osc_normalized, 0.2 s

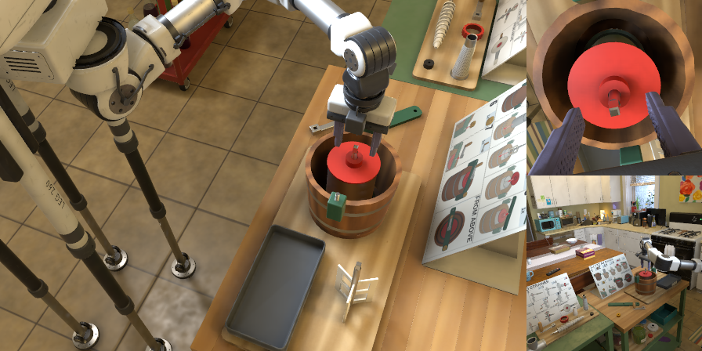R 713 11 234, 0 0 -100, 97 -22 0, 58. Camera 687 -621 987, -15 57 -81, 98 18 -5

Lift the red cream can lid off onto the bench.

[0.006, -0.001, -0.119, 0.001, 0.012, 0.015, -0.05]
